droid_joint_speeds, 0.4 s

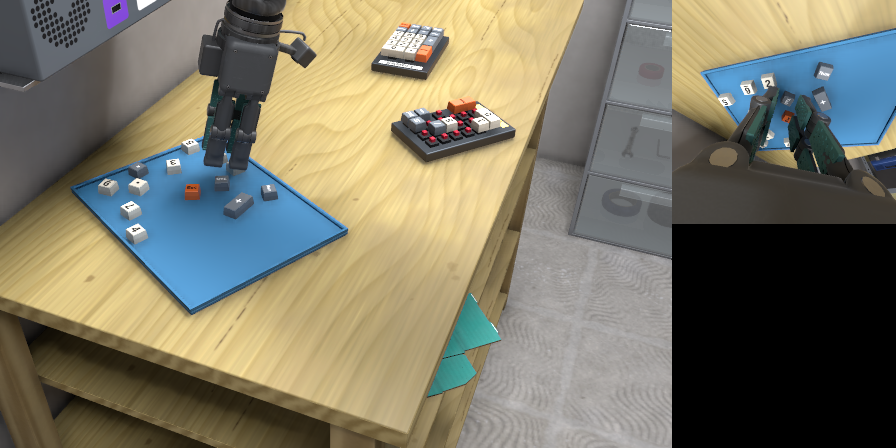R joints 134 22 1 87 -10 -34 -35, 869 -404 61, 23 11 -97, -43 90 0, 25. Torso joints 546. Camera 555 317 539, 19 -77 -61, -97 -25 1

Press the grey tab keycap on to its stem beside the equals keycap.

[-0.08, -0.11, -0.03, -0.08, 0.11, 0.03, 0.24, 0.78, 0.000]
